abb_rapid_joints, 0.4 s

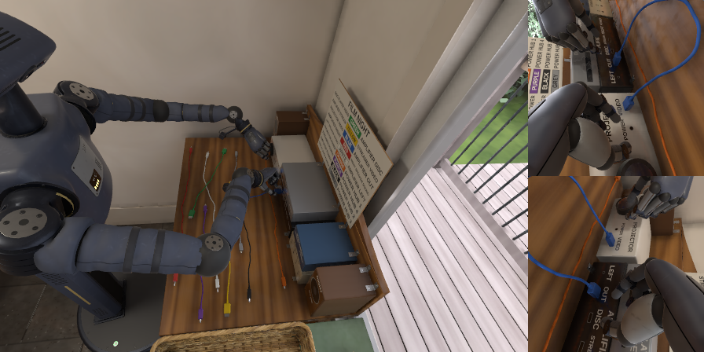R joints 73 15 -95 78 28 -43 11, 670 30 87, 60 -24 -76, 40 92 2, 16, tips 15 25 124, 15 69 125, 7 44 71, -10 41 63, -21 39 57. L joints 47 38 -43 70 89 -47 -97, 693 236 80, 64 -1 -77, -5 100 -6, 17, tips 15 -24 124, 15 -69 126, 7 -44 74, -10 -41 66, -21 -39 60. Torso joints 707. Base. Camera 375 -559 870, 26 63 -74, 95 -29 9
T_ROB_R: MoveAbsJ [73.5,14.9,-95.0,78.1,28.4,-42.6,10.9], vmax, fine, tool0;
T_ROB_R: g_MoveTo 16.3;
T_ROB_R: Set_thumb [15.1,25.0,124.0];
T_ROB_R: Set_index [15.4,69.1,125.4];
T_ROB_R: Set_middle [6.6,43.6,71.1];
T_ROB_R: Set_ring [-10.0,40.9,63.0];
T_ROB_R: Set_little [-21.4,39.4,56.9];
T_ROB_L: MoveAbsJ [46.6,38.3,-43.4,69.8,89.3,-47.5,-96.5], vmax, fine, tool0;
T_ROB_L: g_MoveTo 17.1;
T_ROB_L: Set_thumb [14.7,-24.4,124.4];
T_ROB_L: Set_index [15.4,-69.1,125.7];
T_ROB_L: Set_middle [6.5,-43.8,73.8];
T_ROB_L: Set_ring [-9.7,-40.6,66.2];
T_ROB_L: Set_little [-21.4,-38.9,59.7];
Set_torso [707.2];
Set_base [0.0,0.0,0.0];

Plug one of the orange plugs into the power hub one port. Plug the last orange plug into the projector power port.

T_ROB_R: MoveAbsJ [73.8,21.1,-91.9,90.5,22.4,-63.1,25.2], vmax, fine, tool0;
T_ROB_R: g_MoveTo 15.9;
T_ROB_R: Set_thumb [15.2,25.4,124.7];
T_ROB_R: Set_index [15.3,68.4,125.4];
T_ROB_R: Set_middle [6.6,43.6,74.1];
T_ROB_R: Set_ring [-10.0,40.9,66.2];
T_ROB_R: Set_little [-21.4,39.4,59.6];
T_ROB_L: MoveAbsJ [45.5,44.6,-44.9,78.7,71.3,-40.1,-67.2], vmax, fine, tool0;
T_ROB_L: g_MoveTo 15.8;
T_ROB_L: Set_thumb [15.2,-24.7,124.5];
T_ROB_L: Set_index [15.3,-68.6,125.6];
T_ROB_L: Set_middle [6.5,-43.8,73.0];
T_ROB_L: Set_ring [-9.8,-40.6,66.3];
T_ROB_L: Set_little [-21.0,-38.7,59.0];
Set_base [-0.1,0.0,0.0];
